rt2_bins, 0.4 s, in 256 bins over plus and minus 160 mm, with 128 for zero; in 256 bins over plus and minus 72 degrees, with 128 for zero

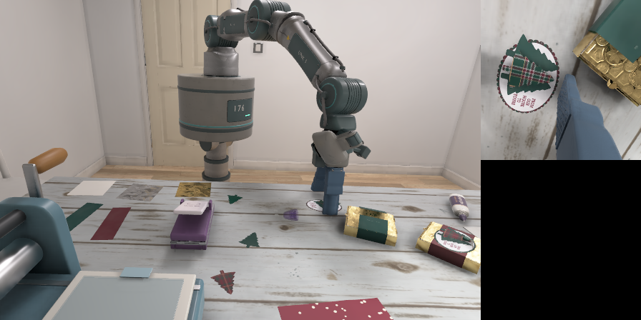R 747 -291 12, 8 -7 -99, 70 -70 11, 90. Camera 996 -831 322, -66 67 -34, 70 71 3

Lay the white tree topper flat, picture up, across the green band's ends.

0 119 137 127 128 128 128 0
